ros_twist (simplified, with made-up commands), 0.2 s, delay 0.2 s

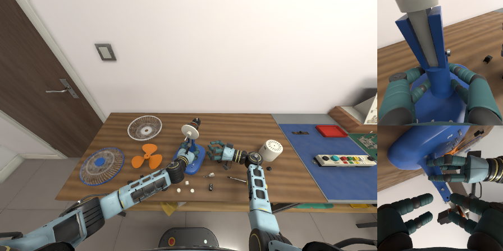R 497 -97 126, 43 90 -12, -77 43 48, 24, tips 19 -18 109, 19 22 110, -19 21 110, -19 -21 109. L 528 -16 69, 83 -32 -46, -43 -89 -14, 28, tips 18 20 130, 19 -25 130, -19 -23 130, -19 27 131. Base. Head 0 47. Camera 132 0 681, 68 0 -73, 0 -100 0

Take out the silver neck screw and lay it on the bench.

right_twist: {linear: {x: 0.003, y: 0.010, z: 0.002}, angular: {x: 0.06, y: 0.00, z: 0.00}}
right_gripper: {position: 0.014}
right_thumb: {thumb_x: 0.000, thumb_y: 0.014, thumb_z: -0.005}
right_index: {index_x: 0.000, index_y: -0.007, index_z: -0.010}
right_middle: {middle_x: 0.000, middle_y: -0.007, middle_z: -0.012}
right_ring: {ring_x: 0.000, ring_y: 0.011, ring_z: -0.010}
left_twist: {linear: {x: 0.001, y: 0.002, z: 0.000}, angular: {x: 0.00, y: 0.00, z: 0.00}}
left_gripper: {position: 0.014}
left_thumb: {thumb_x: 0.000, thumb_y: 0.000, thumb_z: 0.000}
left_index: {index_x: 0.000, index_y: 0.000, index_z: 0.000}
left_middle: {middle_x: 0.000, middle_y: 0.000, middle_z: 0.000}
left_ring: {ring_x: 0.000, ring_y: 0.000, ring_z: 0.000}
cmd_vel: {linear: {x: 0.000, y: 0.000}, angular: {z: 0.00}}
head: {pan: 0.00, tilt: 0.00}
